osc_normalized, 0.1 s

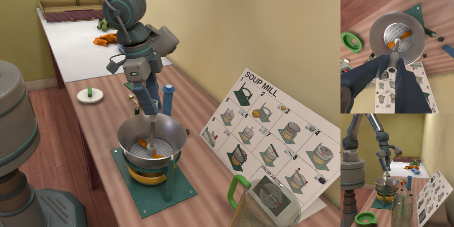R 290 -516 1034, 14 -26 -96, 90 44 1, 19. Camera -125 -855 1413, 66 45 -60, 61 -79 8

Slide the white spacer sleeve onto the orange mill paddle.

[-0.002, 0.000, -0.015, 0.000, 0.000, 0.000, 1.00]
